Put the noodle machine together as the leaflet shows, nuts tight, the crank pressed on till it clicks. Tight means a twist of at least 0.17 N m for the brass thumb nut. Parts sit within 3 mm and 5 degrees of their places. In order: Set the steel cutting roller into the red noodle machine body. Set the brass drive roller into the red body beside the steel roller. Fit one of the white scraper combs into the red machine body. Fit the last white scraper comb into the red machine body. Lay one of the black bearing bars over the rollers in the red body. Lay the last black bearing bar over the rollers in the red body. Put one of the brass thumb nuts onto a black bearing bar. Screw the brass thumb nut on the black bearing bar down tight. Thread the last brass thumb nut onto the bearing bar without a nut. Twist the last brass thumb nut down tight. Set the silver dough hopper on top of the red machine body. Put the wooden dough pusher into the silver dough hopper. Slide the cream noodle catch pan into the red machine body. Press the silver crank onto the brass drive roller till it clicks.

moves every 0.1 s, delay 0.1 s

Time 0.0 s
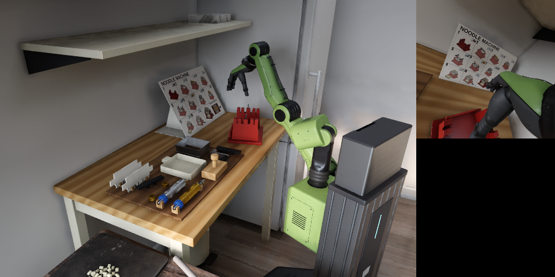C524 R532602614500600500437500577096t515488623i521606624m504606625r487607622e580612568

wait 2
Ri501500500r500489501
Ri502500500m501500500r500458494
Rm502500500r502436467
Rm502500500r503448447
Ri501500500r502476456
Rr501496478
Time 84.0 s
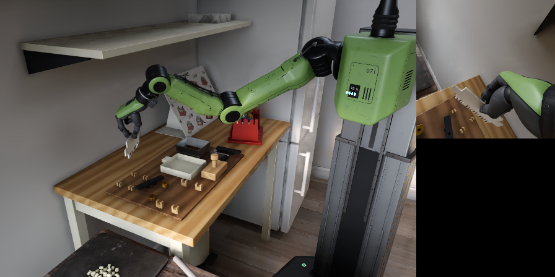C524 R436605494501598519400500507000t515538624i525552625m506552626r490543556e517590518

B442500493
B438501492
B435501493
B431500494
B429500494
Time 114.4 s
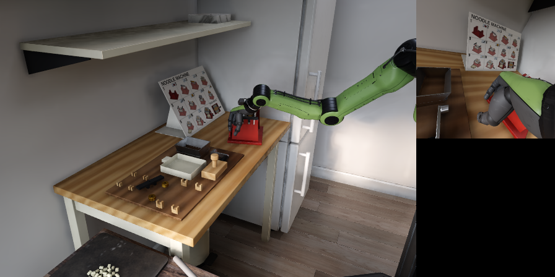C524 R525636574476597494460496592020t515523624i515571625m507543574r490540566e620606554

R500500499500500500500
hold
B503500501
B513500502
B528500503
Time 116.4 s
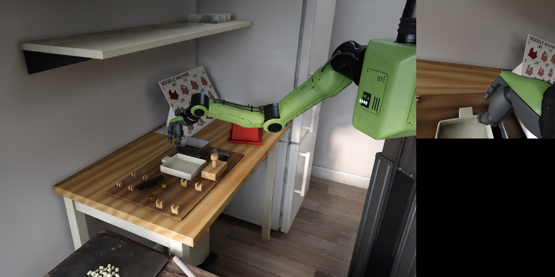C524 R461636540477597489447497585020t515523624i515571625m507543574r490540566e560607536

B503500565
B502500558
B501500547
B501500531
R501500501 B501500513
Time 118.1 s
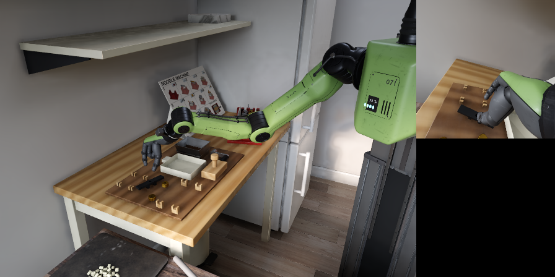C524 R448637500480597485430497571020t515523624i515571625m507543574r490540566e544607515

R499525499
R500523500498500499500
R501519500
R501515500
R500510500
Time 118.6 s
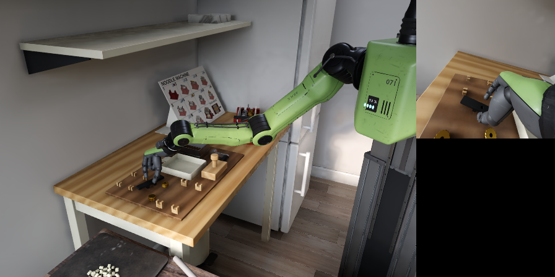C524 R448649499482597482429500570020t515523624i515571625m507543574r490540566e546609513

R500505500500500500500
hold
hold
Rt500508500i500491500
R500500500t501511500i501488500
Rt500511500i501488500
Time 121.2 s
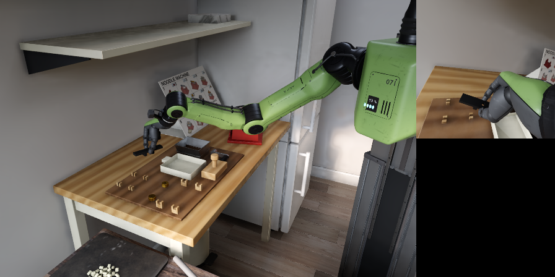C524 R446623512478597488449499586006t515531624i518560626m507545563r490542556e538599518

R503483510500506500500
R502493504
Rt505520493r499501500
R500500500
hold
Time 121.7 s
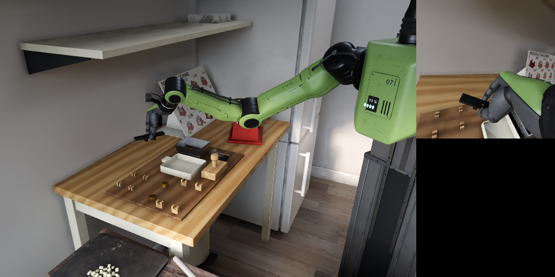C524 R447615517477597490458499591006t516531624i518560626m507545563r490542556e536595520

R500500500
hold
hold
hold
B496500499
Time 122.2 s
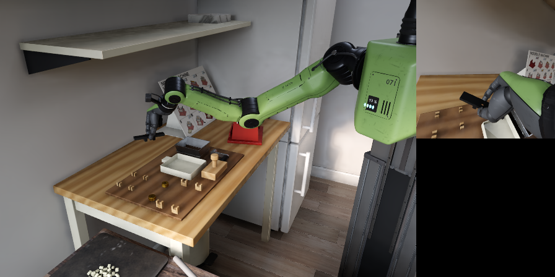C524 R447615517477597490458499591006t518531624i518560626m507545563r489543556e536595520

B485500496
B470500492
B456501487
B447501484
B443501485
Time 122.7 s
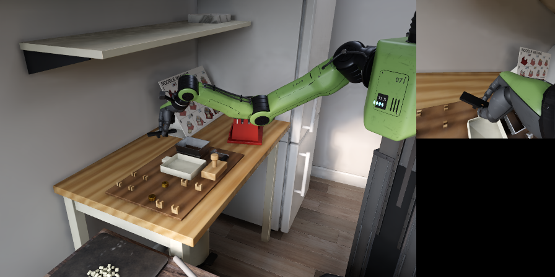C524 R461615529477597491460499592006t518531624i518560626m507545563r489543556e547595527

B447501487
B455501488
B468500492
B484500497
B496500494
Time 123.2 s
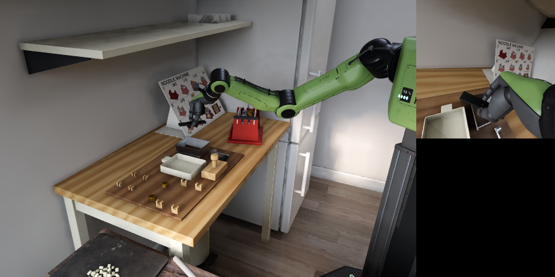C524 R485614547476597491464499593006t518531624i518560626m507545563r489543556e573595544

B501500484
B501500469
R502499503 B500500455
R503498504500501500500 B499500443
B499500435
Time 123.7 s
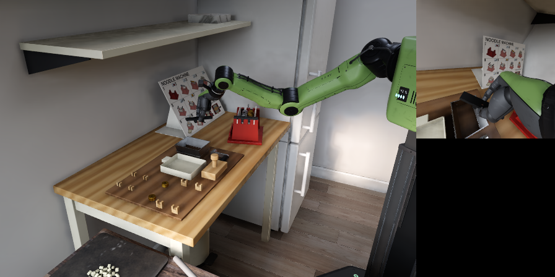C524 R493615566475597494474499597006t518531624i518560626m507545563r489543556e579595552

B499500429
B499500426
R501500500 B499500426
B499500429
B499500435
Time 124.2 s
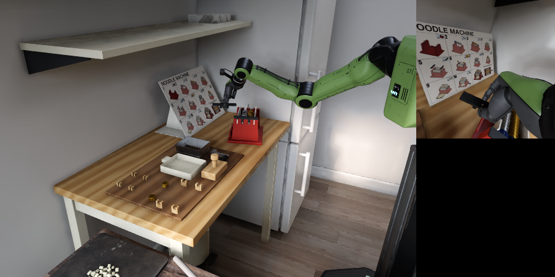C524 R522615610475597501501499600006t518531624i518560626m507545563r489543556e601595573

B499500443
B499500454
R499499499 B500500467
B500500482
R499500498
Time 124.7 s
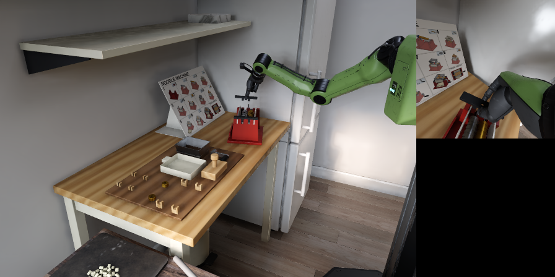C524 R547615634475597505518500598006t518531624i518560626m507545563r489543556e620595585

R499500498
hold
hold
R500500500500500500500
hold
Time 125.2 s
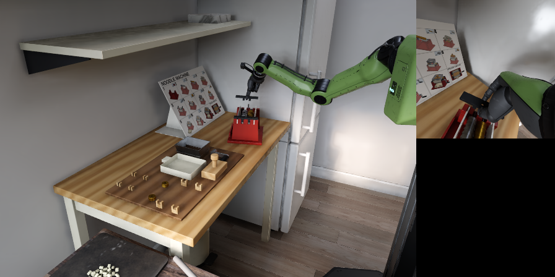C524 R547615634475597505518500598006t518531624i518560626m507545563r489543556e621595585

hold
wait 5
R505508501501500499500
R509516502501500498500
R508518501
R503513500500500499500
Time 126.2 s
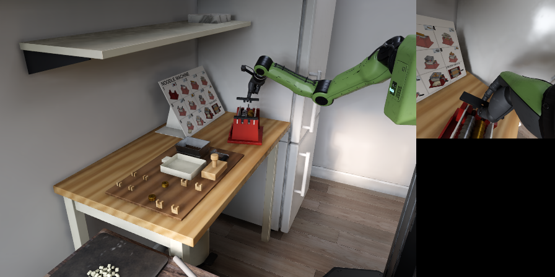C524 R548617634476597506518499598006t518531624i518560626m507545563r489543556e623597586

R500507499
hold
R500500500
hold
hold
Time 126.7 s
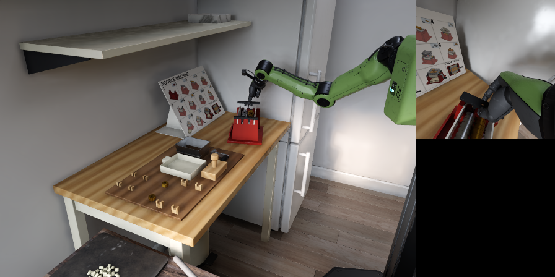C524 R550622635477597506518498598006t518531624i518560626m507545563r489543556e624598585

hold
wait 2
R500504500
R500507500500499500500
R500506499
hold
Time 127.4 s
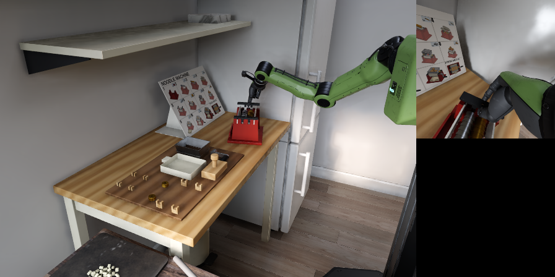C524 R550624635477597506518498598006t518531624i518560626m507545563r489543556e624598585

hold
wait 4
R500505500
R500510500
R500511500
R500508500
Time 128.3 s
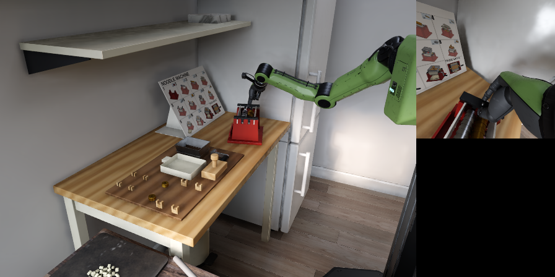C524 R550626635477597505517499598006t518531624i518560626m507545563r489543556e625599584

R500505500
R500502500500500500500
hold
hold
hold
hold
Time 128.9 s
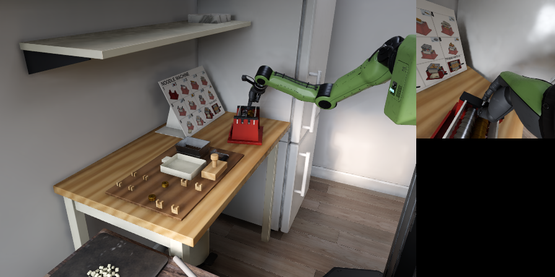C524 R550628635477597505517499599006t518531624i518560626m507545563r489543556e625600584

hold
Rt502510497i500489496
Rt499500500i500499500
Rt500498500i500501500
Rt500497500i501503500
Rt500497500i500504500
Rt499496500i499506500m500499503r500499502
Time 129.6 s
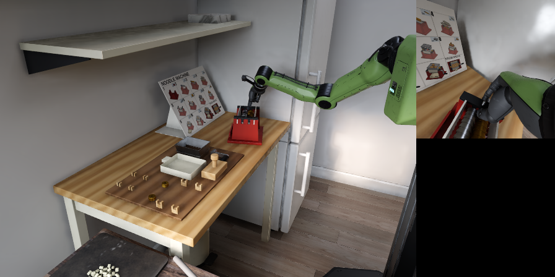C524 R550628635477597505517499598011t518528624i518563626m507545563r489543556e625600584

Rt498497500i498505500m500499506r501498506
Rt498499500r501497507
Ri498501499m499500506r501498506
Rt498500500m499500506r500499504
R501495499t498500500i499500500r500500503
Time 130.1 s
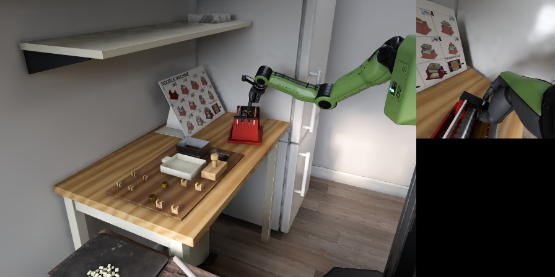C524 R549628635477597505517499598015t517526624i516568625m506543570r490540563e625600584

R503486499501501500500t497499500
R503477496501499499500t499500500
R500471492501496497500
R493473482500489495500
R484481470499480492500m500500501
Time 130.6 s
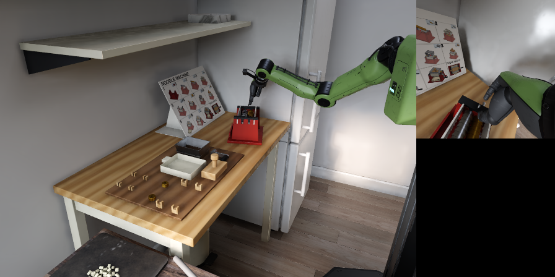C524 R550618633480598506513497599016t514525624i515569626m506543574r490540566e625598585

R477491461499474490500t501496500i500503500
R474498458500470490500
R475501459500471491500
R477502461501473492500
R481502468501477494500
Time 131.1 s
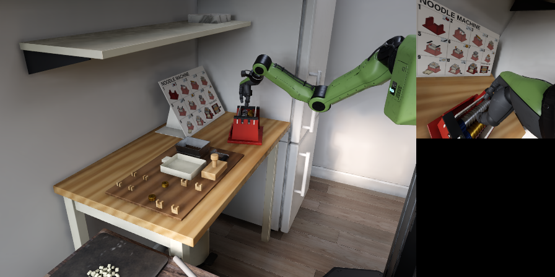C524 R539615612496600500465499594021t515522624i516572626m506543574r490540566e617600578

R486501477501483496500
R491500486501490498500
hold
hold
hold
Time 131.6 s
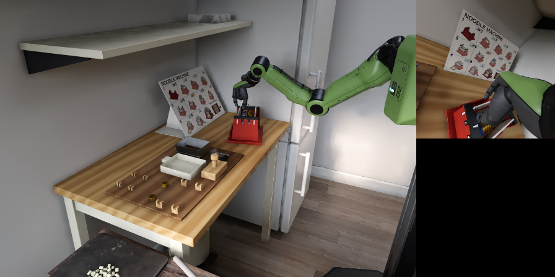C524 R535616603501600501445499584021t515522624i516572626m506543574r490540566e613602572

B503500504
B511500516
B522501533
R496502498 B532501549
B540502560
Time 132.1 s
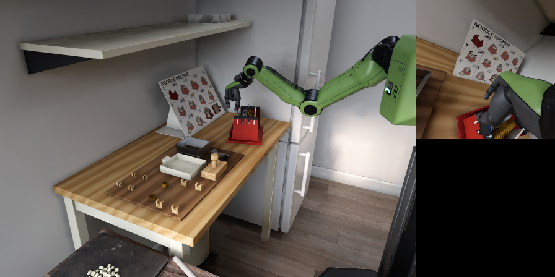C524 R522615595500600501440499580021t515522624i516572626m506543574r490540566e604602570

R497501498500500500500 B545503567
B546503569
B543503563
B537502554
R502499501 B528501541
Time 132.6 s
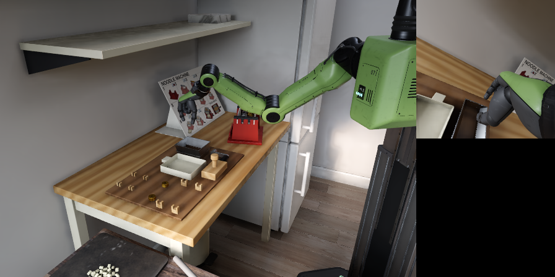C524 R474616554500600501423499563021t515522624i516572626m506543574r490540566e563602551

B517501524
B506500511
R503498502 B501500512
B500500527
R500500498 B500500545
